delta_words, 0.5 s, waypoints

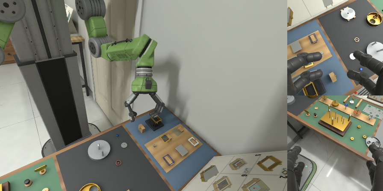R -560 389 186, 62 74 -27, -35 -5 -94, 126, tips 18 -74 147, 18 74 147, -18 74 147, -18 -74 147. L 48 397 378, 8 83 -55, -99 3 -11, 57, tips 18 42 144, 18 -31 132, -18 -31 132, -18 31 132. Base. Camera 527, 7 61 79, 99 -12 0

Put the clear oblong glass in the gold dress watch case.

R right 0 L right 49 down 1 away 48 tipnear 8 ccw 25 tipright 2 close 24t500482486i500508499m500508499r500492499 B500500500
